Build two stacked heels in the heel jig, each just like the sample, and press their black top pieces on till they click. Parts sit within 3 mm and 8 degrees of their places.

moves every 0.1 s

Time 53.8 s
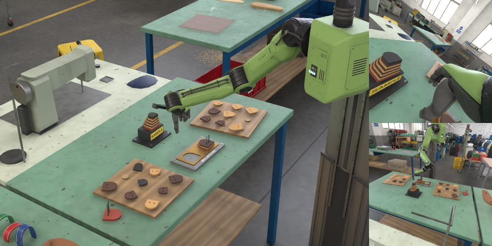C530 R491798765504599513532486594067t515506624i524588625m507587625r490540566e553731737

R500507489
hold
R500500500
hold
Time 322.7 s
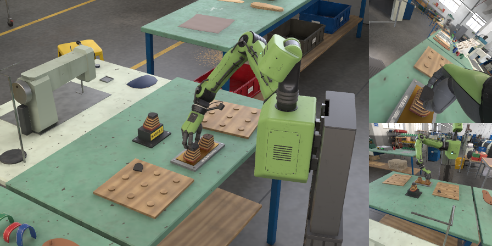C530 R504803731498600501441499419028t515523624i523567625m505565624r490543556e561699745

hold
hold
R502504501498500499500
R502500501496500499500
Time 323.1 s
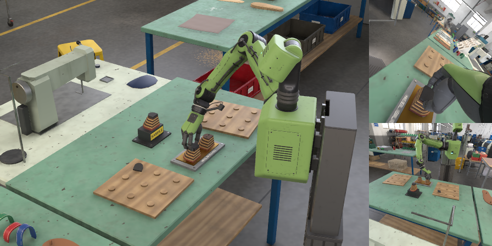C530 R504803731498600501441500419028t515523624i523567625m505565624r490543556e560699745

R501498501496500500500
R501497501497500500500
R501497500i498482494
hold
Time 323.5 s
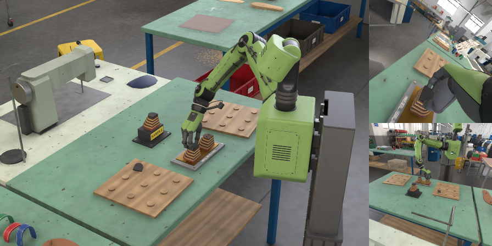C530 R505802732499600497442497419028t515524624i523568625m505566624r490543556e561699745

hold
hold
hold
hold
hold
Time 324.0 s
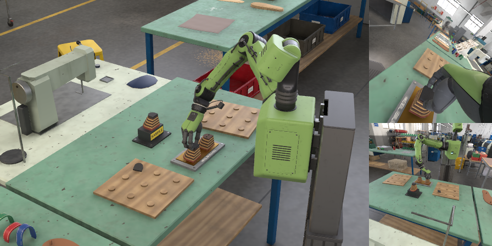C530 R505802732499600497442497419028t515524624i524568625m505566624r490543556e562699745

hold
R500501499501500500500
R500503499
R500502499501500500500
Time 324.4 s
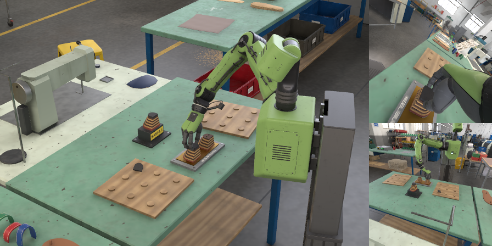C530 R505802732499600498441497419028t515524624i524568625m505566624r490543556e561699745

hold
R500501500
hold
hold
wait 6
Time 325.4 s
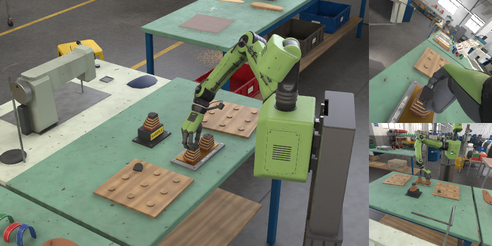C530 R505802732499600498441498419028t515524624i524568625m505566624r490543556e561699745

R500499500499500500500
R500497500498500500500
R500497500
hold
